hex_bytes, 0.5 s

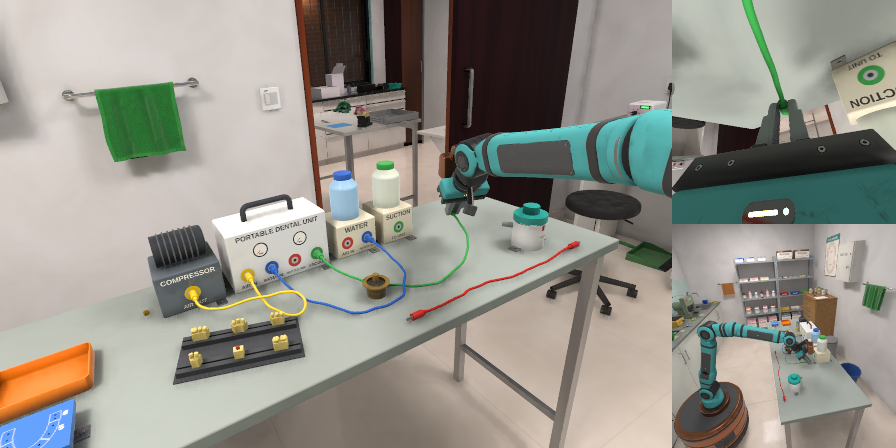R 280 406 983, -7 80 60, -99 0 -12, 13. Camera 496, -3 39 92, 100 8 0

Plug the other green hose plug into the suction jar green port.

8E4C7F8A95A17A4504FFF
